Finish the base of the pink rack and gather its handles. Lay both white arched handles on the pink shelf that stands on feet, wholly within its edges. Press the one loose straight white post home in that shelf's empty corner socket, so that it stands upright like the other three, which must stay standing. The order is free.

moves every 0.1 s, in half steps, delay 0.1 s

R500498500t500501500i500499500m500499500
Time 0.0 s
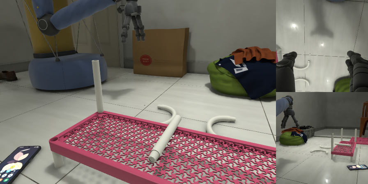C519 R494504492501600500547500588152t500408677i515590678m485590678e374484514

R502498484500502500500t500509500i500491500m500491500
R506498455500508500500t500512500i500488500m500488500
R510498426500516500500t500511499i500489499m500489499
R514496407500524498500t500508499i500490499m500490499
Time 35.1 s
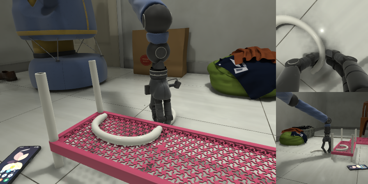C519 R517579393502600501525500403018t500480677i515518679m485523678e490440484

Rm500494500
Rm500494500
Rm500494500
Rt500502499m500499499
Rt500511496i500492497m500493497
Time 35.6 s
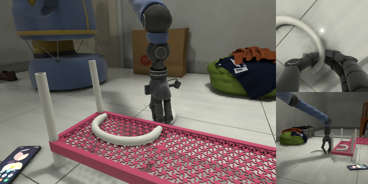C519 R517579393502600501525500403017t500479677i515518678m485518679e490440484

R498496502t500521491i500485494m500486494
R498476498502502500500t500526487i500479491m500480492
R499452494502506500500t500525488
R498436486502518500500i500480492
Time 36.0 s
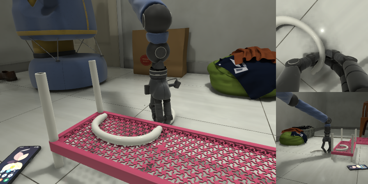C519 R516575393502600502523501403013t500482676i515517678m485517678e490437484

R495432478504530497500e497450474
R492438473506536497500e491452463
R492448469506536499500e488462453
R492456467504536501500e487468451
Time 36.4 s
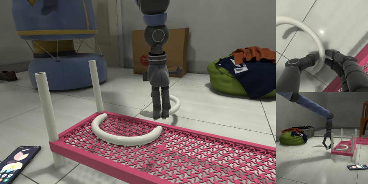C519 R515563387504600504499504400013t500482676i515517678m485517678e489427478

R493456461504536499500
R494458458502536500500
R492464455502536502500
R494468454502536502500
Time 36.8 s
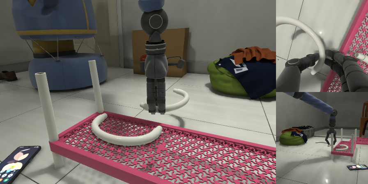C519 R514555378505600505472506404013t500482676i515517678m485517678e486420469

R495470450502536500500
R497474450502536502500
R495476448502536502500
R497480448500536502500
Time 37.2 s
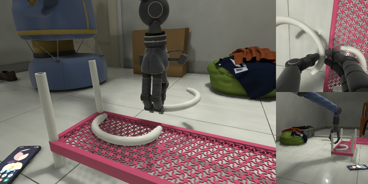C519 R513551369505600505449507414013t500482676i515517678m485517678e481416458

R499482448498536502500e471494445
R501484447498536500500
R501486445498536500500
R501492445498538502500
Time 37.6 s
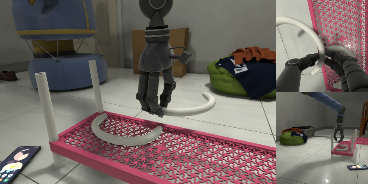C519 R513548356505600503426506433013t500482676i515517678m485517678e475414447

R503496447498538502500
R503498447498536502500e462540444
R503502447496536503500
R505510447496536503500e454554444
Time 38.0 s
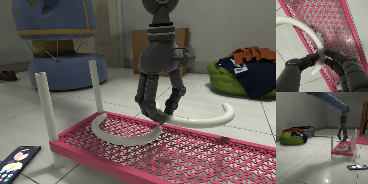C519 R513548345503600502412503453013t500482676i515517678m485517678e467419436

R508516451496534501500e449562438
R504532455496526501500
R507536463496518501500
R503536475498510498500
